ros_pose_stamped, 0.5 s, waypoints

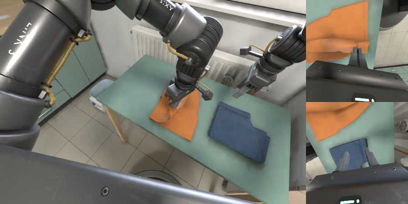R 524 -255 166, 7 16 -99, 92 -39 0, 48. L 438 -15 123, -1 10 -99, -77 64 8, 4. Base. Camera 122 14 563, 57 11 -81, 19 -98 0
right_pose: {position: {x: 0.5245, y: -0.2549, z: 0.1665}, orientation: {x: -0.830, y: -0.552, z: -0.072, w: 0.048}}
right_gripper: {position: 0.0477}
left_pose: {position: {x: 0.4382, y: -0.0146, z: 0.1228}, orientation: {x: -0.422, y: 0.905, z: 0.049, w: 0.016}}
left_gripper: {position: 0.0038}
base: {forward: 0.0000, left: 0.0000, turn_left: 0.000}

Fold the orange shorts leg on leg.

right_pose: {position: {x: 0.5432, y: -0.2105, z: 0.1665}, orientation: {x: -0.807, y: -0.584, z: -0.073, w: 0.050}}
left_pose: {position: {x: 0.4384, y: 0.0220, z: 0.1227}, orientation: {x: -0.456, y: 0.888, z: 0.054, w: 0.011}}
base: {forward: 0.0001, left: 0.0000, turn_left: -0.086}
